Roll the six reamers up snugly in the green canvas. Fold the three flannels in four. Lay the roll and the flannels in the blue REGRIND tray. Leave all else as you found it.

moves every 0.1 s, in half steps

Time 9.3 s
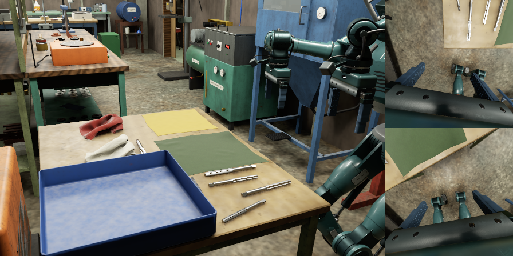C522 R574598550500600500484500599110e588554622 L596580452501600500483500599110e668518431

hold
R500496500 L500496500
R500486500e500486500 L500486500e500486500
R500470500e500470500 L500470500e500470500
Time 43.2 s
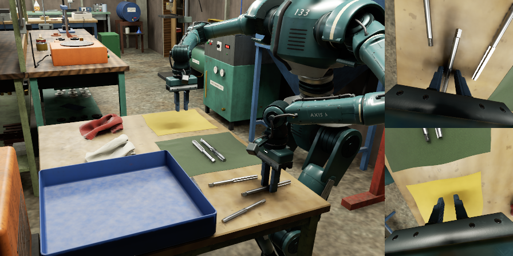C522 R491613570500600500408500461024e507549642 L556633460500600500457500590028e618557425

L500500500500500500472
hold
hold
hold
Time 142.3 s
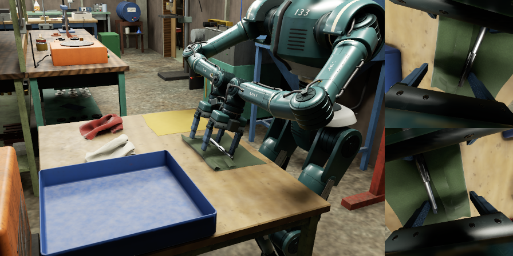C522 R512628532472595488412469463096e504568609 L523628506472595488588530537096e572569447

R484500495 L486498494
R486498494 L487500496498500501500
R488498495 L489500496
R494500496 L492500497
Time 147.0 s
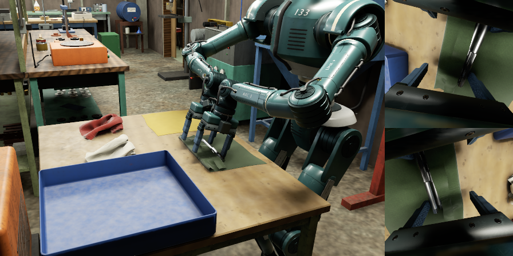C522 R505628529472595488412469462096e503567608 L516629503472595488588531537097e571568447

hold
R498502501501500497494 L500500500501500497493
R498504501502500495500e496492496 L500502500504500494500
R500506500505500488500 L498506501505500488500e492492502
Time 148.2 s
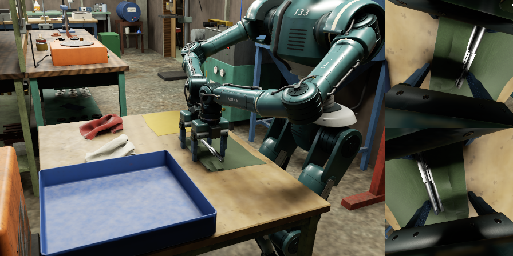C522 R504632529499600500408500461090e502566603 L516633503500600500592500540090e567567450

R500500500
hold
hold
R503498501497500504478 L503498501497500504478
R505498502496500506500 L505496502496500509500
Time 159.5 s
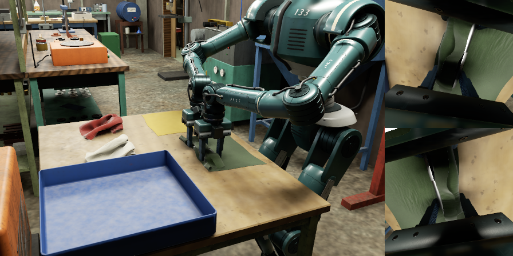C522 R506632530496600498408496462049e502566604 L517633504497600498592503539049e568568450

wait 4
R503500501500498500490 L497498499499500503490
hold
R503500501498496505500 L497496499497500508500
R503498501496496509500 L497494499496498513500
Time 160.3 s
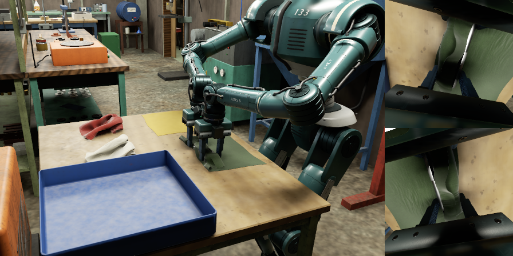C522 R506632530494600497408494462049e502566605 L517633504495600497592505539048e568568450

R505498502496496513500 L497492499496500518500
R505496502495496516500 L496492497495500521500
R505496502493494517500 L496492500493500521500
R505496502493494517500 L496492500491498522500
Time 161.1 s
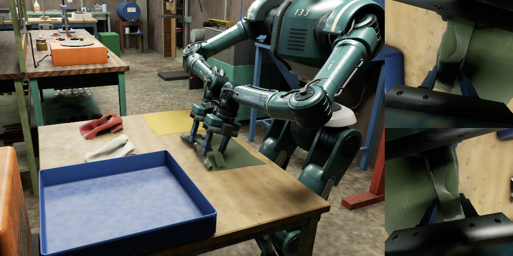C522 R506630530469594486413466464049e503568609 L518631504470595487587533537048e571569448

R505496502494496519500 L497492499492498524500e504500498
R506496504494496519500 L497492499492498524500
R506496504494496519500 L496492500491500522500
R506496504494496519500 L496492500493500521500
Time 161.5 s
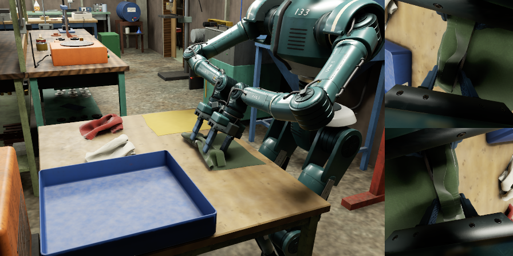C522 R507629530458589481418454466049e504569610 L518630504458589482582545535048e572570447

R506498504496496515500 L497492499494498519500
R505498502497496513500 L497494499495498516500
R505500502498496510500 L495494498496498511500
L495496498497498508500
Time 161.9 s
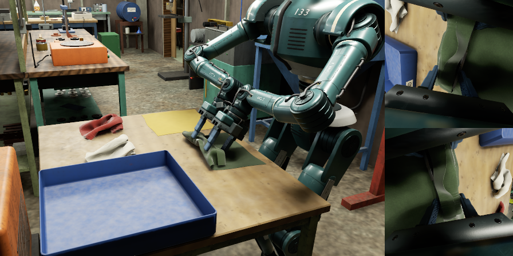C522 R507628530449583477424444468049e505571610 L519629504449583478577556532048e573571448

hold
hold
R503502501503498501500 L495496498
R503500501502498504500 L495496498498498505500
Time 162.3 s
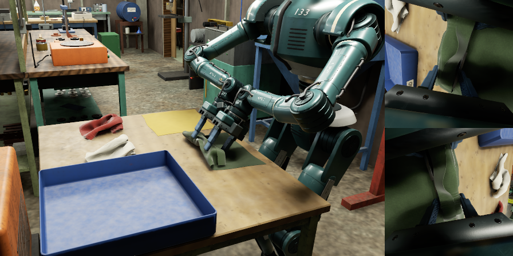C522 R507628530448582477424443468049e505571610 L519629504448582478576557532048e573571448

R504500503501496506500e497498495 L496494500496498511500
R505500502498496510500 L497494499496498515500
R505498502496498515500 L497492499496498518500
R505498502497498517500 L498492501493498521500
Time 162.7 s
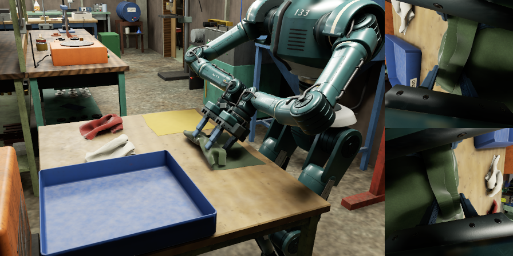C522 R508627531442577475429437470049e506572610 L519628504442578475572563530048e574573448

R505498502496496518500 L498492501493498521500
R500496500492498520500 L504496504494500519500
R501496502495500516500 L504496503494500514500
hold
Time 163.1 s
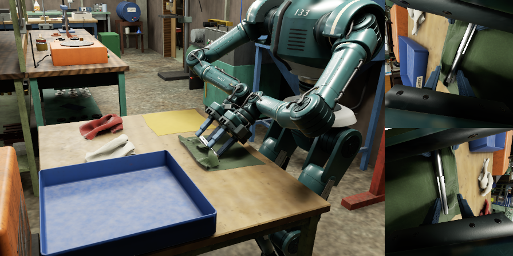C522 R509627531433569471438427471039e507574609 L519627505432568471562574527039e574575450

L500500500499500503500
hold
hold
L500500500
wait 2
R504500503 L503498501
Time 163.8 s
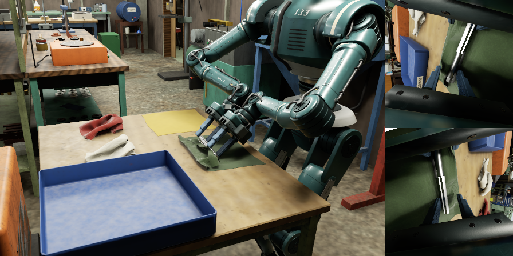C522 R508627531433568471438427471039e507574609 L519627505431567471561575527039e574575450

R509498504 L509498504
R514498506499502498500 L514498506501500497500
R517496507 L520498508502500495500
R518496509500502496500 L521496505502500495500
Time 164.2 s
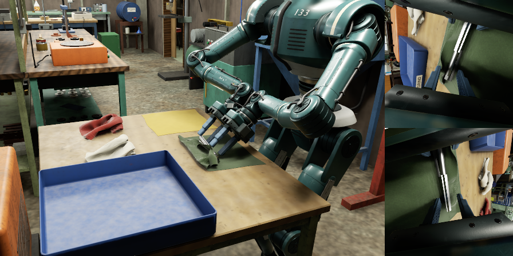C522 R511626532433569472437427472039e508575609 L521627506432568471562574527039e575576450

R516494510503500492500 L520496504503502492500
R512492510504500489500 L514494502504502487500
R504488509507502483500 L510490497506500481500
R498486510511502477500 L507486492508500476500
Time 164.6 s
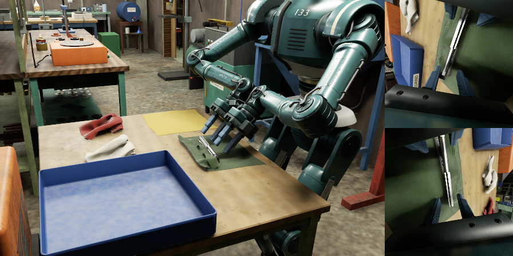C522 R514625534439575474431434470039e507574611 L525625506439575474569566529039e575575449

R495484512511500472500 L505484488511500472500
R495484512512500471500 L505484488512500471500
R495484512512500471500 L504484489512500471500
R495484512512500471500e485470510 L504484489512500471500e496472484
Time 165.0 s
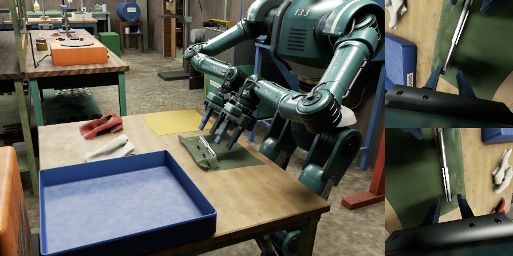C522 R513621537456588481419452465039e505569614 L527621504456588481581548534039e576570444

R493484513512500471500 L503484487510500470500
R493484513512500471500 L504484487510500470500
R491486513512500471500 L503486483512500471500
R488488515512500471500 L501488479512500471500
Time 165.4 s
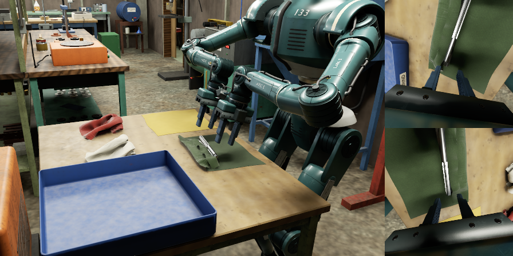C522 R511618539475596490412473462039e502563616 L527618501475596489589527538039e575565441

R484490517512500471500 L499490476512500471500
R481492516511500472500 L498492474511500472500
R482492513508502476500 L500494478509500478500
R486494512506500481500 L498494483507500483500
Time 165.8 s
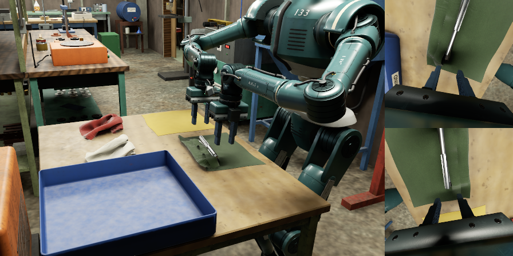C522 R507616543495600498408494461039e501560618 L527616496494600498592506539039e576562439

R493496508505500488500 L499498489505500488500
R496500504 L499500494502500495500
hold
hold
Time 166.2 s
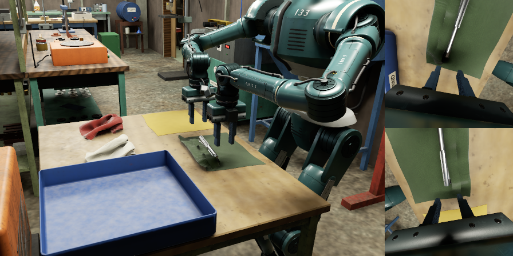C522 R506615544500600500408500461039e501560618 L527616495500600500592500539039e576561439

R500502500500500500484 L500502500500500500483
R499504498 L497504499
R495512498 L494510496
R490522498 L489516496
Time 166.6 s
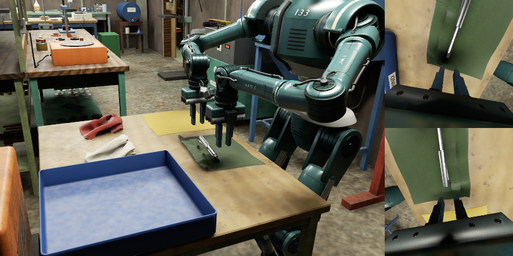C522 R506616544500600500408500461023e501560618 L526617494500600500592500539022e576561439

R487530497 L486522494
R487534496 L482526491
R486536494 L480528492
R484536495 L480528492
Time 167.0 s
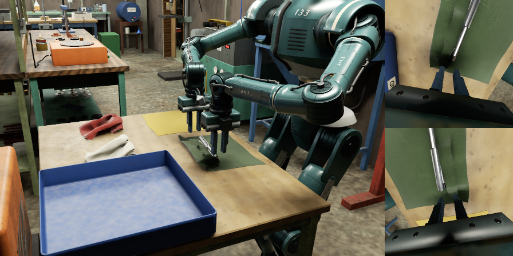C522 R503623542500600500408500461023e502563617 L523622493500600500592500539022e576563440

R486532498 L485524492
R490526498 L488520495
R493516499 L492512497
R496508497 L495506498499500498500
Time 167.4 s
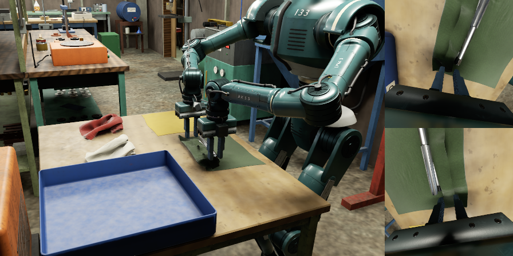C522 R500629542500600500408500461023e503565616 L520626491500600500592500539022e575564442

hold
R500500500
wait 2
L500502500
R500502500 L500504500
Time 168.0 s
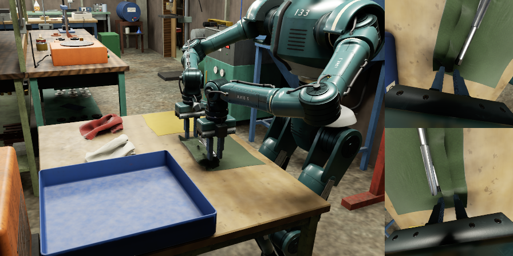C522 R500629542500600500408500461023e503565616 L520627491501600500592500539022e574565442

R500504500 L500508500
R503506501 L500512500
R503506501 L500516500
R503506501 L500516500
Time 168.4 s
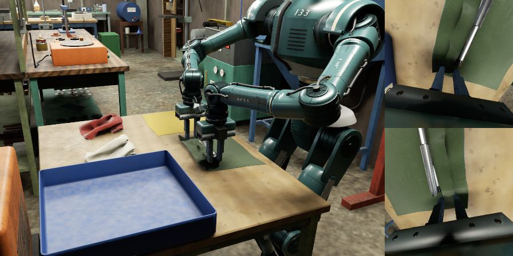C522 R500630542500600500408500461023e503565616 L520628491501600500592500539022e575566442

R500506500 L499514498
R500504500 L499514498
R500504500 L500510500
L500506500
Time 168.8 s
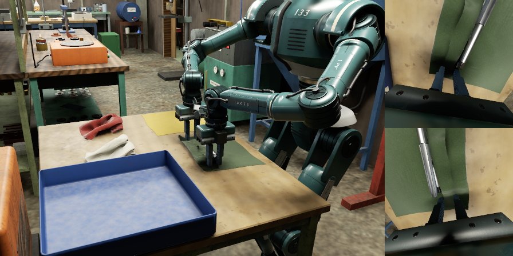C522 R501631542500600500408500461023e503566616 L520632491501600500592499539022e575567443

L500502500
hold
hold
R500500500 L500502500
R500504500 L500504500
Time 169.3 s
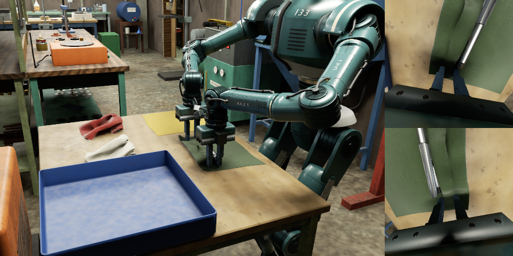C522 R501631542500600500408500461023e503566616 L520632491501600500592500539022e575567443

R500506500 L500506500
R500506500 L500506500
R500504500 L500506500
R500506500 L500506500
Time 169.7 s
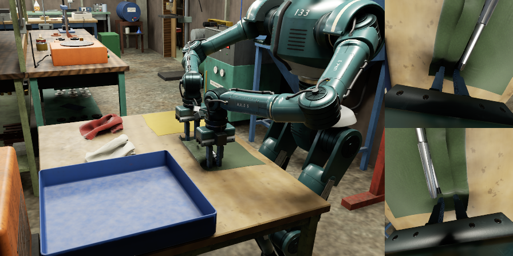C522 R501632542500600500408500461023e503566616 L520633491500600500592500539022e575567443

R500506500
hold
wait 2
R503506501500498500497 L502506499500500500497
L503506501
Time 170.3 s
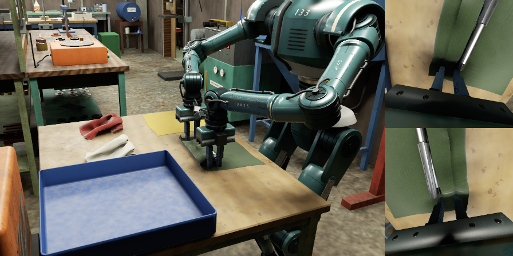C522 R501632542499600500408499461021e503566616 L520633491500600499592500539020e575567443

R505506502502500499497 L505506502502500499497
R506506504 L508506503
R509504504501500497497 L510506502499500498497
R509506504 L510506502
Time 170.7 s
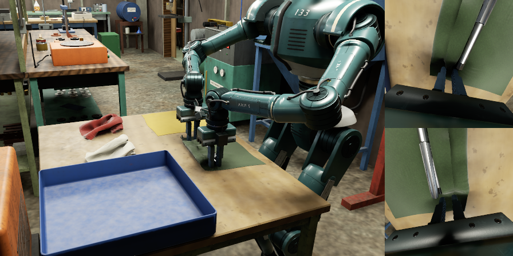C522 R501632542499600500408499460016e503566616 L520633491500600500592501539015e576567443

R509506504500500500497 L508504503501500497497
L507506501
R504506504501500497497 L504506500500498500497
R504506503 L504506500
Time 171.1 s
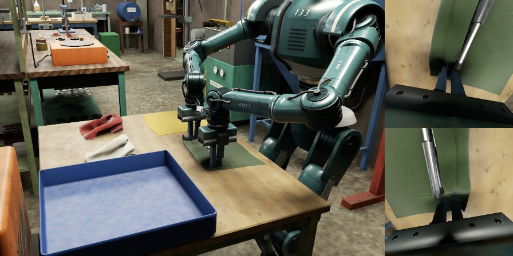C522 R502632543499600500408499460012e504566616 L521633492500600500592501540011e576568443

R504506503502500499497
R504506503502500499500
R503506501501500497497
hold
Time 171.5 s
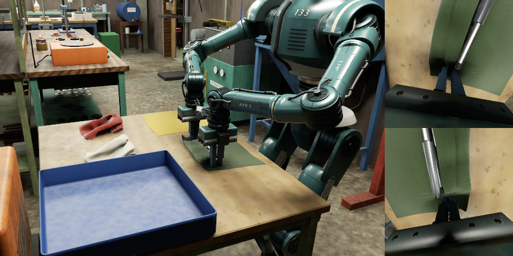C522 R502632543499600500408499461001e504566616 L521633492499600500592501540011e576568443

R503506501500500500497
hold
hold
R501506502501500497500
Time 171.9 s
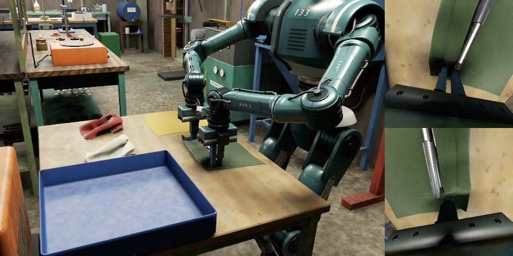C522 R502632543499600500408499461000e504566616 L521633492499600499592501540011e576568443

hold
hold
R503504501502500499526 L503506501501500497509
R503500501 L503504501
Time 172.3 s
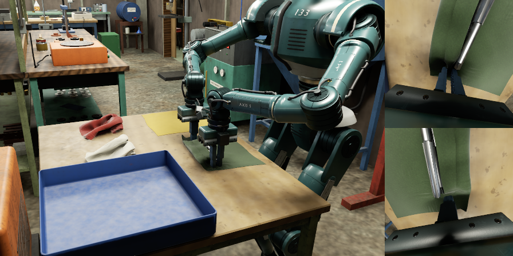C522 R502632543500600500408500461000e504566616 L521633492500600500592500540014e576568443

R501492502 L502498499
R498480501 L501492497
R500470500 L502484499
R502466499 L500480500
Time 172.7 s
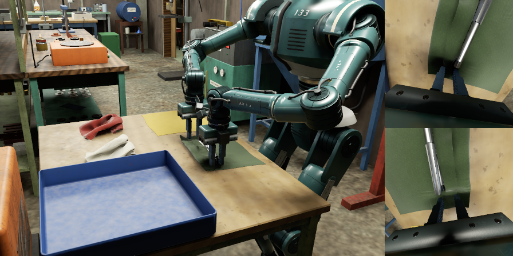C522 R502629543500600501408500460026e503565617 L522632492500600500592500540020e576567442

R504468494 L499478498
R505472488500502500500 L497480495
R512480476500504500500 L496482491
R519488466500504500500 L494484487
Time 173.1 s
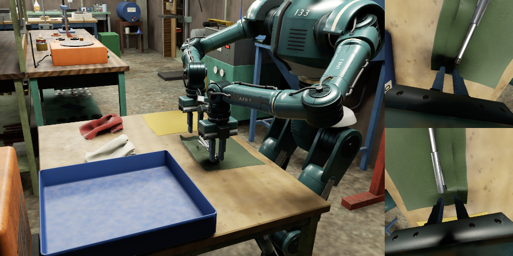C522 R504623540500600500408500462026e502563614 L521627491500600500592500540020e576565441

R523494457500506500500 L490484485
R524496454500506500500 L489486483
R524498454500506500500 L489486483
R526498453500506500500 L492486484
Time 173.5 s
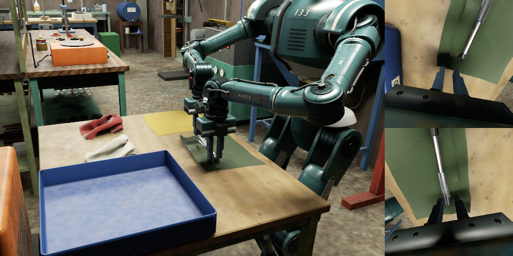C522 R509622531500600500406500466026e502565605 L519624487500600500592500540020e576563440

R524498454500506500500 L492486484
R523498457500506500500 L492486484
R519504466 L492488488
R514510475500502500500 L494492492
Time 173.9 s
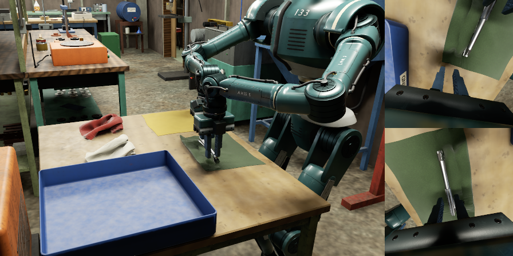C522 R514622522500600501405500469026e503567595 L518621484500600500592500540020e576561439

R509516487500502500500 L497496495
R504516494
R499512498
hold
